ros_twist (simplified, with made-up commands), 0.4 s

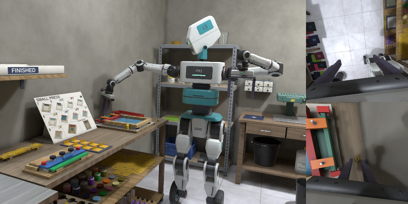R 283 -773 846, 11 -22 -97, -29 -94 18, 36. L 380 330 1079, 0 0 -100, 0 -100 0, 128. Base. Camera 2056 459 1275, -91 -40 -15, -40 91 3

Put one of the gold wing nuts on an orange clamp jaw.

right_twist: {linear: {x: -0.001, y: -0.001, z: -0.017}, angular: {x: 0.01, y: 0.01, z: -0.01}}
right_gripper: {position: 0.036}
left_twist: {linear: {x: 0.000, y: 0.000, z: 0.000}, angular: {x: 0.00, y: 0.00, z: 0.00}}
left_gripper: {position: 0.128}
cmd_vel: {linear: {x: 0.000, y: 0.000}, angular: {z: 0.000}}
